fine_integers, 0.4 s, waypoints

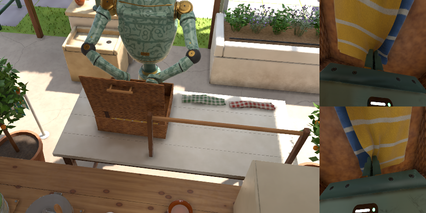R 446 -97 50, 24 0 -97, 97 -1 24, 3. L 450 93 48, 24 1 -97, -97 0 -24, 3. Base. Camera 1736 324 1474, -68 -10 -73, -14 99 0
44558,-9680,4989,21008,20803,2577,291,44958,9299,4843,-20900,20862,-2486,260,0,0,0

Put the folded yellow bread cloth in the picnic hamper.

44594,-9681,5044,21009,20804,2575,1991,44897,9285,4898,-20897,20866,-2482,1960,1,-6,4
